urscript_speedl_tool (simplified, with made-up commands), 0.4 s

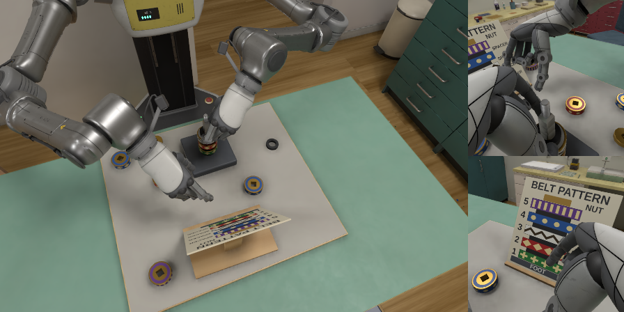R -60 624 325, 45 86 23, 47 -1 -88, 49, tips 11 6 134, 16 95 135, 7 47 80, -11 43 71. L -52 617 463, -50 86 8, 18 1 98, 23, tips 15 -21 122, 18 -73 124, 7 -48 72, -11 -45 63. Base. Camera 1561, 2 84 53, 100 -3 0

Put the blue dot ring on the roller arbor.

right: speedl(in_tool([0.084, 0.047, 0.049, -0.31, 0.00, 0.55]), a=5)
right: rq_move(134)
right: set_thumb([0.000, 0.000, 0.000])
right: set_index([0.000, 0.000, 0.000])
right: set_middle([0.000, 0.000, 0.000])
right: set_ring([0.000, 0.000, 0.000])
left: speedl(in_tool([-0.103, 0.050, -0.114, 0.00, 0.00, 0.00]), a=5)
left: rq_move(154)
left: set_thumb([-0.003, 0.020, 0.020])
left: set_index([-0.002, -0.034, 0.015])
left: set_middle([0.000, 0.002, 0.020])
left: set_ring([0.000, 0.005, 0.021])
set_base([0.000, 0.000, 0.000])
